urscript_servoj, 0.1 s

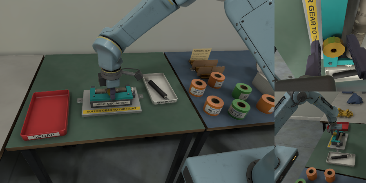R joints -34 45 20 95 -34 52 -49, 433 404 75, -1 -1 -100, 99 15 -1, 38. Torso joints 503. Camera -63 432 510, 75 -18 -64, -18 -98 7
servoj([-0.6000, 0.7872, 0.3472, 1.6497, -0.5926, 0.9079, -0.8547])
rq_move(120)
set_torso([0.503])

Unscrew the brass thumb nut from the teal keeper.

servoj([-0.6911, 0.7823, 0.2235, 1.6241, -0.4683, 0.8923, -0.4272])
